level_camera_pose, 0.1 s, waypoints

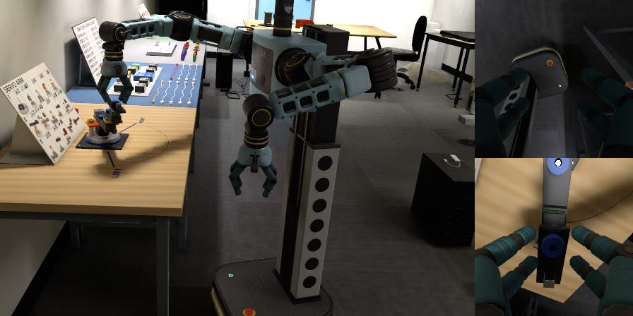R -389 451 1606, 0 100 0, 84 0 54, 35, tips 19 -25 131, 19 26 131, -19 26 131, -19 -26 131. L 69 539 1147, 1 98 17, -100 0 5, 54, tips 19 35 131, 19 -35 131, -19 -35 131, -19 35 131. Base. Camera 674, 2 37 93, 100 -6 0
R403613652500600500584500554035t500500500i500500500m500500500r500500500 L517635537501598517400500505054t500500500i500500500m500500500r500500500 B500500500

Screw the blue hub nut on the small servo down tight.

R403613652500600500533500594036i500501500m500501500 L517635537501598518400500505054t500499500
